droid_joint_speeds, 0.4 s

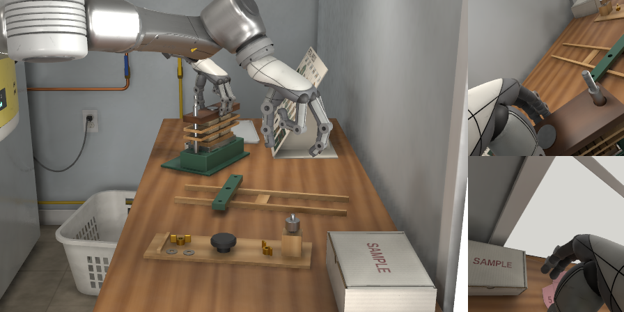R joints 91 69 -86 111 63 -81 97, 703 -296 302, 0 0 -100, 86 -51 0, 66, tips 12 10 134, 26 92 136, 7 92 135, -11 44 71. L joints 7 89 -14 112 91 -46 -8, 546 507 158, 0 0 -100, -86 50 0, 52, tips 13 -16 134, 26 -84 135, 7 -84 136, -11 -46 60. Torso joints 730. Base. Camera 602 -1417 639, 0 95 -31, 100 0 0

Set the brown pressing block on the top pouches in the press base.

[0.00, 0.00, 0.00, 0.00, 0.00, 0.00, 0.00, 0.36, 0.000, 0.000, 0.000, 0.000, 0.000, 0.000, 0.000, 0.000, 0.000, 0.000, 0.000, 0.000, 0.00, -0.02, -0.01, 0.00, -0.02, 0.00, 0.00, 0.55, 0.003, 0.070, 0.012, 0.003, -0.036, 0.005, 0.001, -0.033, 0.010, 0.000, 0.000, 0.000, 0.000, 0.000, 0.000, 0.000]
